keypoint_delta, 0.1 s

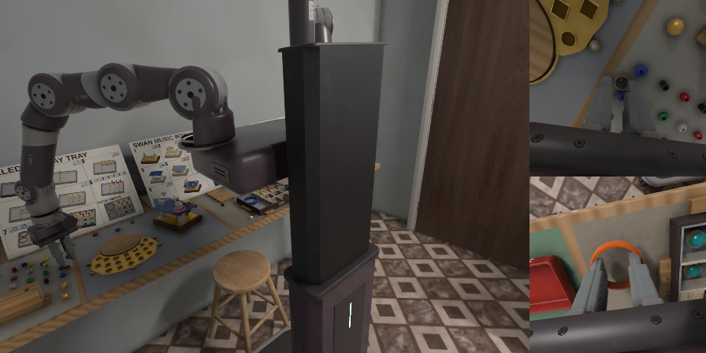R 144 460 1083, 0 100 1, -78 1 -62, 28. L -614 458 641, 1 100 0, -51 1 -86, 18. Base. Camera 497, -3 36 93, 100 7 0

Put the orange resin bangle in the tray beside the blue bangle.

R468476476504500503497501498 L500500499500500500500500500 B500500500
